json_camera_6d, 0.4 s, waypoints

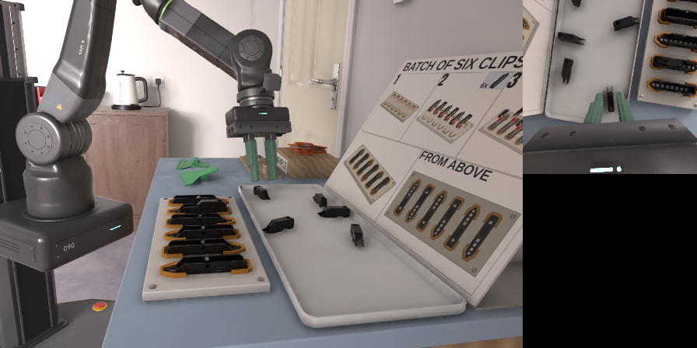R 4 1 672, 10 99 -7, -90 6 -42, 23. Camera 214, 4 -97 -24
{"arm": {"position": [0.004, 0.001, 0.672], "rotation": [0.413, -0.110, -0.904, -0.905, 0.064, -0.421], "gripper": 0.023}}

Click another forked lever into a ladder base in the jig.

{"arm": {"position": [0.004, 0.021, 0.676], "rotation": [0.413, -0.110, -0.904, -0.905, 0.064, -0.421], "gripper": 0.023}}
